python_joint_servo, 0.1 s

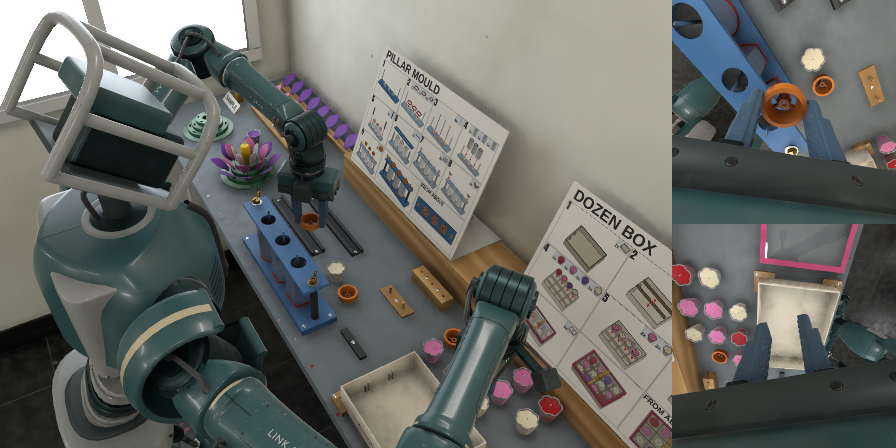R joints 120 75 -107 107 -79 100 -78, 399 -384 230, -1 0 -100, -94 -34 1, 28. L joints 117 38 -111 117 -73 78 -61, 383 126 182, 0 0 -100, 71 -71 0, 41. Torso joints 365. Base. Camera -9 -725 992, 35 66 -66, 88 -48 -1
right.servo_j([2.099, 1.305, -1.868, 1.868, -1.379, 1.742, -1.355])
right.gripper.move(0.028)
left.servo_j([2.039, 0.655, -1.935, 2.046, -1.270, 1.354, -1.064])
left.gripper.move(0.041)
torso.move(0.365)
base.move(0.000, 0.000, 0.000)

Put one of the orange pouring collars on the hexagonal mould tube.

right.servo_j([2.099, 1.304, -1.868, 1.868, -1.379, 1.742, -1.354])
left.servo_j([2.043, 0.667, -1.936, 2.061, -1.272, 1.355, -1.061])
left.gripper.move(0.031)
